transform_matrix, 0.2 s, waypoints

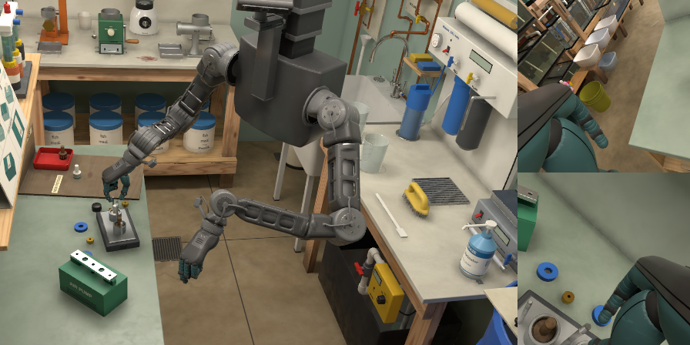R 462 -267 140, 0 0 -100, 93 -37 0, 10, tips 15 29 124, 15 64 125, 7 45 64, -11 42 57. L 553 202 188, 1 1 -100, -98 -18 -1, 16, tips 15 -25 124, 15 -69 126, 7 -43 74, -10 -40 66. Base. Camera 1422 1078 1342, -66 -52 -54, -68 73 12
right matrix: 0.371 0.929 -0.003 0.462 0.929 -0.371 0.001 -0.267 0.000 -0.003 -1.000 0.140; gripper: 0.010; thumb: 0.015 0.029 0.124; index: 0.015 0.064 0.125; middle: 0.007 0.045 0.064; ring: -0.011 0.042 0.057
left matrix: 0.177 -0.984 0.006 0.553 -0.984 -0.177 0.005 0.202 -0.004 -0.007 -1.000 0.188; gripper: 0.016; thumb: 0.015 -0.025 0.124; index: 0.015 -0.069 0.126; middle: 0.007 -0.043 0.074; ring: -0.010 -0.040 0.066
base: 0.000 0.000 0.000

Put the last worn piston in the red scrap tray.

right matrix: -0.164 0.987 -0.004 0.480 0.987 0.164 0.003 -0.225 0.004 -0.003 -1.000 0.157; gripper: 0.009; index: 0.015 0.065 0.125; middle: 0.007 0.043 0.070; ring: -0.010 0.040 0.066
left matrix: 0.177 -0.984 0.006 0.554 -0.984 -0.177 0.005 0.202 -0.004 -0.007 -1.000 0.188; middle: 0.006 -0.043 0.074
